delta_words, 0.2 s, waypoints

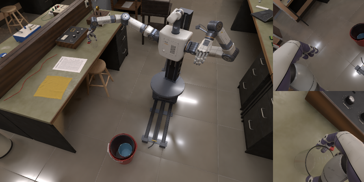R -507 1034 1604, 23 97 -5, -94 24 24, 64, tips 16 10 124, 24 89 126, 6 89 125, -10 40 61, -21 40 55. L 430 754 923, 0 100 0, 56 0 83, 96, tips 15 12 123, 21 -106 124, 4 -106 125, -13 -107 122, -28 -104 102. Base. Camera 1873, -2 77 64, 100 2 0

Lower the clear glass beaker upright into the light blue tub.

R tipaway 0 close 15t502526496i499485500m500484498r500500497l500500498 L right 0 B500500500
